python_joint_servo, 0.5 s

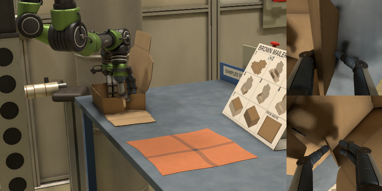R joints -43 -6 93 -8 -105 -3, 362 7 65, 34 19 -92, 61 70 37, 25, tips 0 -22 146, 12 20 147, -12 20 147. L joints 0 -15 95 -22 -78 -91, 351 217 21, -3 -31 -95, 10 95 -31, 6, tips 0 8 141, 12 -15 146, -12 -15 145. Torso joints 784. Base. Camera -243 -1759 536, 34 91 -25, 93 -36 -4
right.servo_j([-0.755, -0.097, 1.626, -0.134, -1.837, -0.050])
right.gripper.move(0.025)
right.move_thumb(0.000, -0.022, 0.146)
right.move_index(0.012, 0.020, 0.147)
right.move_middle(-0.012, 0.020, 0.147)
left.servo_j([-0.009, -0.263, 1.653, -0.392, -1.363, -1.592])
left.gripper.move(0.006)
left.move_thumb(0.000, 0.008, 0.141)
left.move_index(0.012, -0.015, 0.146)
left.move_middle(-0.012, -0.015, 0.145)
torso.move(0.784)
base.move(0.000, 0.000, 0.000)

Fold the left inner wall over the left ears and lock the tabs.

right.servo_j([-0.738, -0.159, 1.785, -0.115, -1.742, -0.221])
right.gripper.move(0.026)
right.move_thumb(0.000, -0.023, 0.145)
right.move_middle(-0.012, 0.021, 0.147)
left.servo_j([-0.007, -0.262, 1.653, -0.390, -1.362, -1.595])
left.gripper.move(0.000)
left.move_thumb(0.000, -0.005, 0.134)
left.move_index(0.012, 0.001, 0.138)
left.move_middle(-0.012, 0.002, 0.138)
